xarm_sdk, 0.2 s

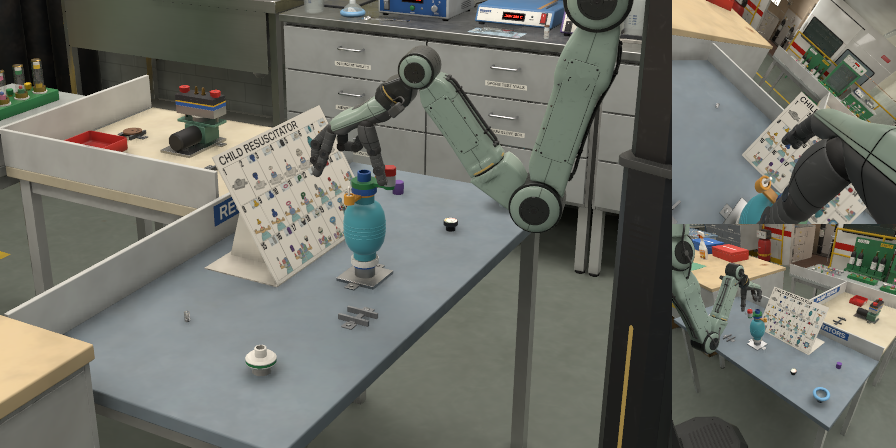R 476 235 257, 7 2 -100, 89 44 7, 115, tips 20 -13 148, 30 120 151, 8 126 150, -13 49 80. Base. Camera -982 1617 994, 68 -62 -39, -68 -73 -2
arm.set_servo_cartesian([476.4, 234.9, 256.9, 175.9, 0.8, 116.2])
arm.set_gripper_position(850)
arm.move_thumb(19.6, -12.7, 147.6)
arm.move_index(30.3, 120.2, 150.7)
arm.move_middle(8.3, 125.6, 149.6)
arm.move_ring(-13.1, 48.6, 79.7)
base.move(0.0, 0.0, 0.0)

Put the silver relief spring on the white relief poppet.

arm.set_servo_cartesian([481.7, 249.3, 266.8, 175.9, 0.8, 116.2])
arm.set_gripper_position(790)
arm.move_thumb(19.6, -4.7, 148.6)
arm.move_index(30.3, 119.1, 149.7)
arm.move_middle(8.3, 120.6, 149.6)
arm.move_ring(-13.1, 48.6, 79.8)
base.move(0.1, 0.0, 0.0)
